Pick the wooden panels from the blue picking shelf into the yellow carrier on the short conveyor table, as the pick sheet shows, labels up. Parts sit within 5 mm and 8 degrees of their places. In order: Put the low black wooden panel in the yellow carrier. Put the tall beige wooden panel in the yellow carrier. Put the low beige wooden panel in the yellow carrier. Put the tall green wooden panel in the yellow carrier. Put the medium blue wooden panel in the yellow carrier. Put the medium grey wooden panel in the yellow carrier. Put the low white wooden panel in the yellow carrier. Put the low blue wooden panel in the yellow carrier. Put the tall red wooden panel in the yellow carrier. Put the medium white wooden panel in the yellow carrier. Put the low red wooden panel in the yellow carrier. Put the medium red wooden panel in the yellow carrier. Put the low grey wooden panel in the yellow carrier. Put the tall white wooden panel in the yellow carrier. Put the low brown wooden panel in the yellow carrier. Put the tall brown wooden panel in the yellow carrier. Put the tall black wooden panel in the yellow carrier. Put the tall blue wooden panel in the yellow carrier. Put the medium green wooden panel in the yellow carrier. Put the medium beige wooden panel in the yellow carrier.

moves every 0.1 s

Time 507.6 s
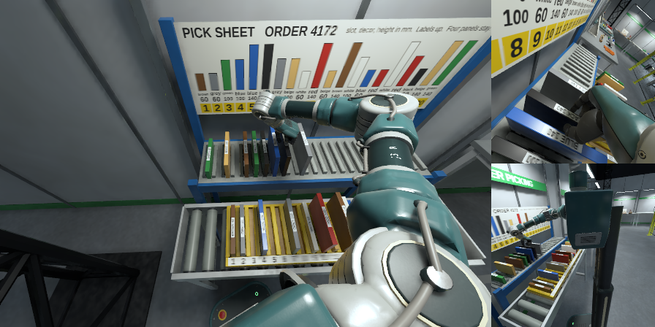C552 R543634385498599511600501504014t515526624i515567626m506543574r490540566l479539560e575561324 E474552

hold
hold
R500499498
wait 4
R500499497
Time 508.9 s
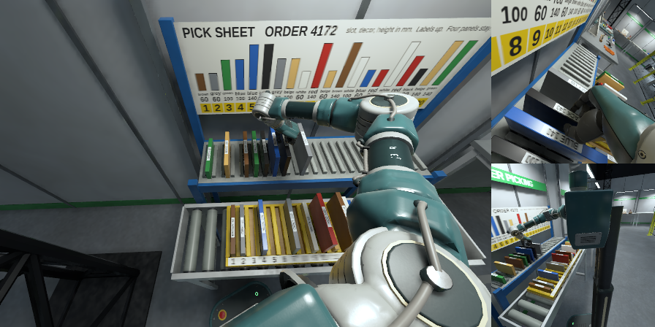C552 R543634385498599511600501504012t515528624i515565625m506543574r490540566l479539560e575561324 E474552

Rt500504500i501494500
Rt500504500i500496500
Rt500503500i500496500
Rt500501500i500501500
Rt502514496i503484495m500500498r500500499l500500499
Rt503528488i505471486m500500497r500500497l500500497
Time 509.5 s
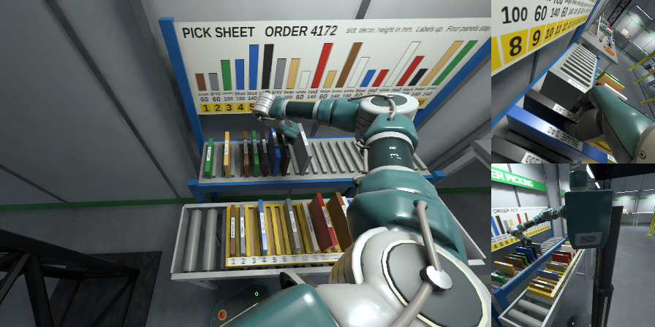C552 R543634385498599511600501504006t515532624i516561626m506543574r490540566l479539559e575561324 E474552

R499496498t505537481i508462478
R499484496i507464479m500500497r500500497
R499473489t504537482i506463479m500500497r500500497l501501497
R500471472500500500500t505536482m500500497
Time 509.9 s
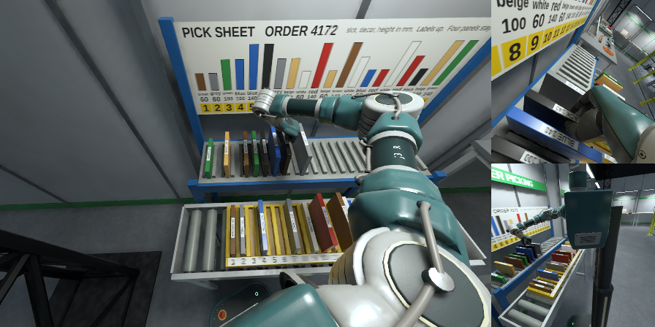C552 R543629383498599511600501504003t515533624i516559625m506543570r491540562l479539556e577559323 E474552

R501477455499500499500m500500497r500500497
R502486445498500499500m500500497r500500497l500500498
R502494441
R502498439498500500500i507463478m500500497r499501498l500500498e522498484
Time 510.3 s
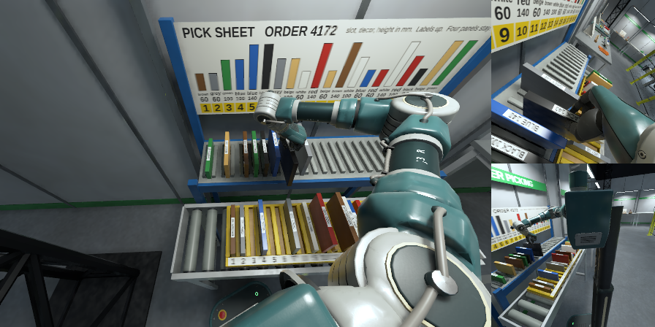C552 R544623363499600510600500504003t515533624i516560625m506543567r491540559l479540553e587557318 E474552

R502498438497500500500e519497485
R502497438497500499500
R501498438497500499500m500501498r500501499l500501499
R499501438497500499500
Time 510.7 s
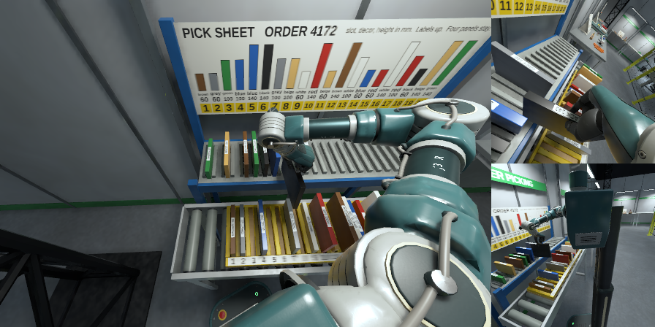C552 R544623339500600507600500505003t515533624i516559625m507544564r490541558l479540552e594557312 E474552

R494508442496501499500
R485522452495501500500m500501499r500501499l500501499
R478535464495500500500e475511519
R482543470e475513518
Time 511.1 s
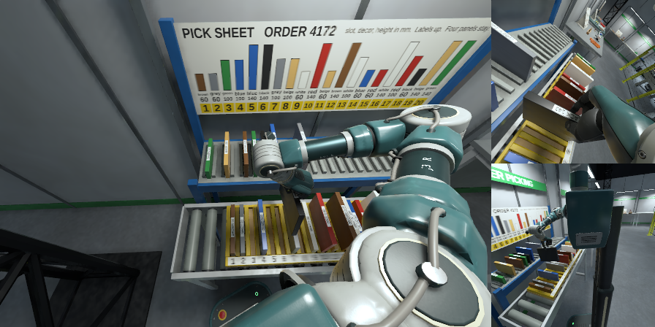C552 R539631320500600502600500504004t515533624i516559625m507545563r490542556l478541551e589561316 E474552

R491543473r500501499e481516511
R499538474499501500500e489518504
R501531478
R500522483
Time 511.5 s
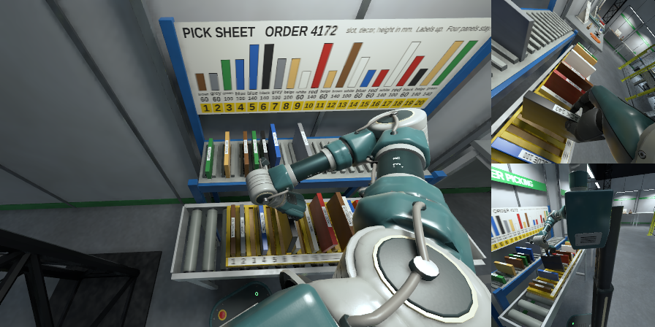C552 R538647310501600501600499504004t515533624i516559625m507545563r490543556l478542551e583567319 E474552

R499515489
R499507494
hold
hold
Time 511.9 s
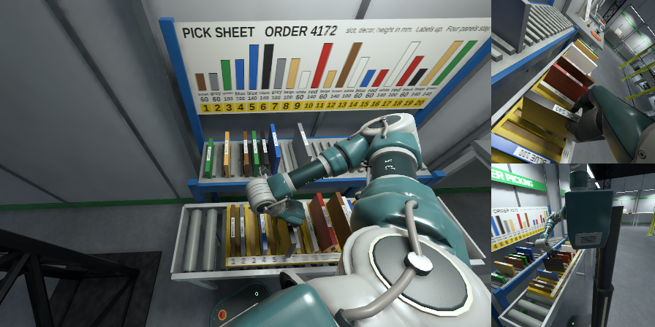C552 R538652308501600500600499504004t515533624i516559625m507545563r490543556l478542551e582570319 E474552

hold
R501501499500502501500
R502505499500504501500
R502512498
